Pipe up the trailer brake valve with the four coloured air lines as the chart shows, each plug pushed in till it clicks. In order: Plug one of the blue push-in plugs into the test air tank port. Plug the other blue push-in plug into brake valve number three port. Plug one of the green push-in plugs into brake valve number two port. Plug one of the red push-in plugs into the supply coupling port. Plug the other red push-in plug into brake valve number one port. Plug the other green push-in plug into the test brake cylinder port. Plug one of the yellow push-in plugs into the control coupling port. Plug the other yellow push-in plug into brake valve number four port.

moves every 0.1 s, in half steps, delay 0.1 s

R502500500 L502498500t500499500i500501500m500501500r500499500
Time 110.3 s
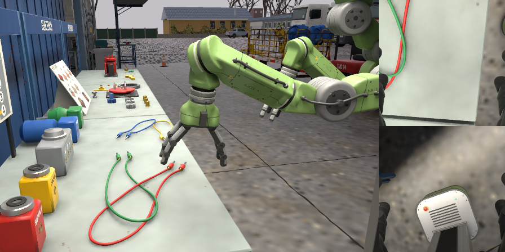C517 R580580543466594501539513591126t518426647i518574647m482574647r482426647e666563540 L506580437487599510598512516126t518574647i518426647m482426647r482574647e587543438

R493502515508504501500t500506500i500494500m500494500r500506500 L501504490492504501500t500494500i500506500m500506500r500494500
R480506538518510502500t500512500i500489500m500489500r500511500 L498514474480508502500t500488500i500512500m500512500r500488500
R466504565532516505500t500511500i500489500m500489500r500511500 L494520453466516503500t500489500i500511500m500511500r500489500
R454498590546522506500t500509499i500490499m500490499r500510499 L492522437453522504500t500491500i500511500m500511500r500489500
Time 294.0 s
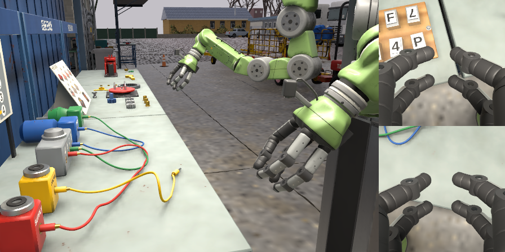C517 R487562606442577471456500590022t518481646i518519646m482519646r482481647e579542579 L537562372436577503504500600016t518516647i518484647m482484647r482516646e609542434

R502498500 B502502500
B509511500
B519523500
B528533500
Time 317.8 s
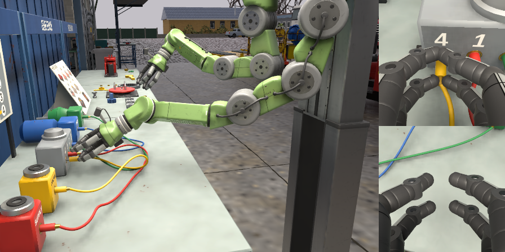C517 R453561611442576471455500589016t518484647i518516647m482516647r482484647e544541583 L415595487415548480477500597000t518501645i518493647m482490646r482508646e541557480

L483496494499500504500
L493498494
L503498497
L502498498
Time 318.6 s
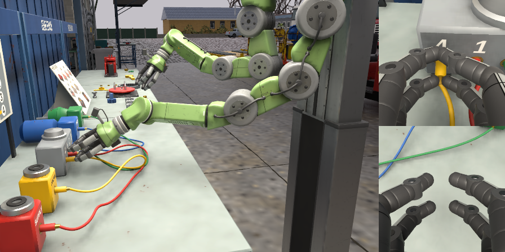C517 R451562611443577471455500589016t518484647i518516647m482516647r482484647e544541583 L414595487414547480477500597000t518501645i518493647m482490646r482508646e543558480

Lt500471478i500547459m500546463r500456463
Lt500494495i500520487m500521489r500481489
Lt500512501i500494498m500497499r500505499
Lt500513501i500490499m500494500r500509500
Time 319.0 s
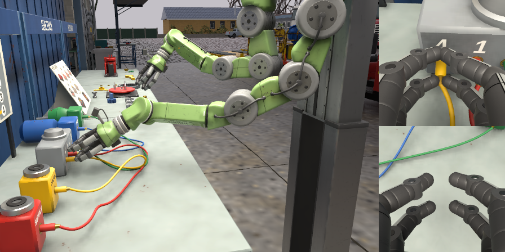C517 R451562611442577471455500589016t518484647i518516647m482516647r482484647e544541583 L414595487414547480477500597000t518506645i518494645m482490646r482509646e543558480

L502498498i500490501m500493501r500509501
Lt500505501
Lm500498501r500502501
Lr500499500
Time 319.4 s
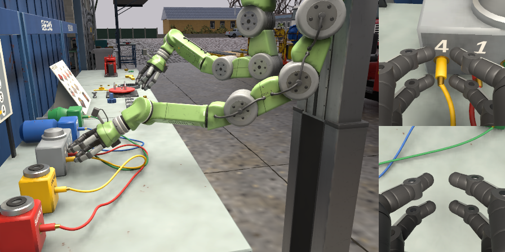C517 R451562611443577471455500589016t518484647i518516647m482516647r482484647e544541583 L414595487414547480477500597016t518516646i518484646m482483647r482517647e543558480

Lm500501500r500499500
L504494499
L514476501501500496500
L528452504502500488500
L556434506504500480500
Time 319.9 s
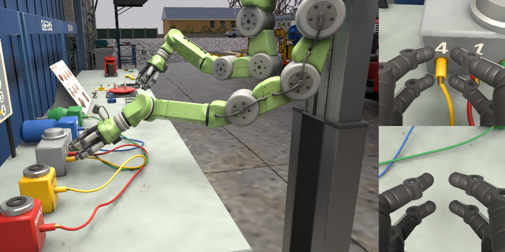C517 R451562611443577471455500589016t518484647i518516647m482516647r482484647e544541583 L417590487416551480477500597016t518516646i518484646m482484647r482516647e545557479

L581426503505502477500
L591436474505504478500
L589452439504504482500
L580470411503506486500
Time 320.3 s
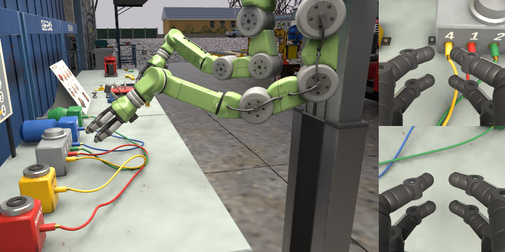C517 R452562611443577471455500589016t518484647i518516647m482516647r482484647e544541583 L436577482424563484480500598016t518516646i518484646m482484647r482516647e556556475

L569482396502506490500
L559484388499506494500
L551484384499506494500
L542484380499506494500
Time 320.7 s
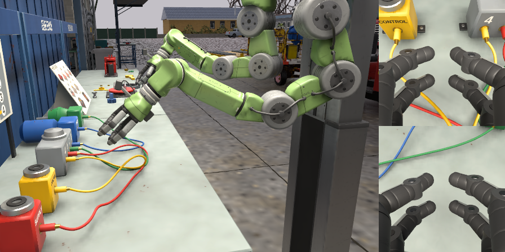C517 R451562611443577471455500589016t518484647i518516647m482516647r482484647e544541583 L449573459427567489485500599016t518516646i518484646m482484647r482516647e567557467

L534484378499506494500
L532484378501506494500
L535486381501506496500
L547486385499504496500
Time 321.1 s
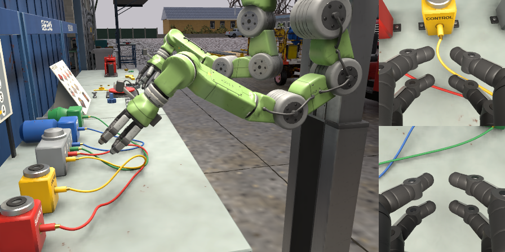C517 R451562611443577471455500589016t518484647i518516647m482516647r482484647e544541583 L456570433429570493491500600016t518516646i518484646m482484647r482516647e568555461

L560486392499504496500
L571486398501506496500
L578486404501506494500
L585484410499504494500
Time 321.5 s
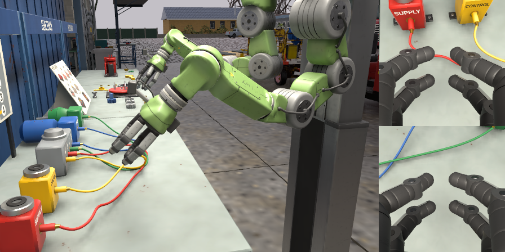C517 R452561611442577471455500589016t518484647i518516647m482516647r482484647e544541583 L471567410431572497495500600016t518516646i518484646m482484647r482516647e571553454

L588484414499504496500
Re500498500 L591486417499506494500e512490470
L593486419499506494500e509486465
L582486419501506494500e505480458
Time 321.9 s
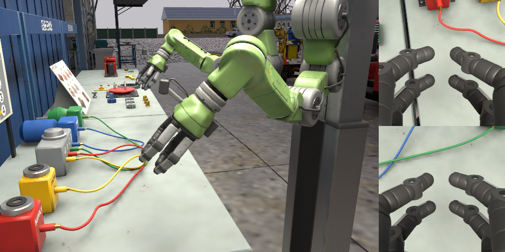C517 R452561611443577471455500589016t518484647i518516647m482516647r482484647e544540583 L490563392433574499500501600016t518516646i518484646m482484647r482516647e574550448

L570488421501506494500
L551490433
L533492450499502496500
L518494473
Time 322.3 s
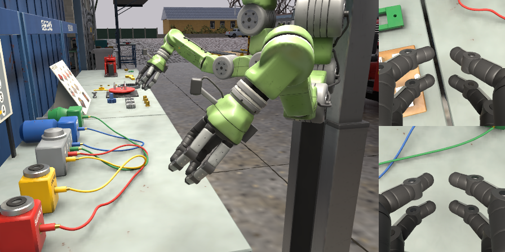C517 R452561610442577471455500589016t518484647i518516647m482516647r482484647e544540583 L502561378435576502503500600016t518516646i518484646m482484647r482516647e574545439

hold
hold
L502498502500500500500
hold
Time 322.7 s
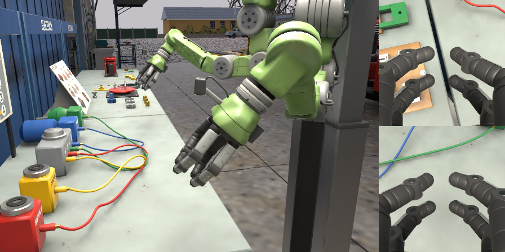C517 R452561611442577471455500589016t518484647i518516647m482516647r482484647e544540583 L503561377436577502504500600016t518516646i518484646m482484647r482516647e574545438

hold
hold
hold
hold
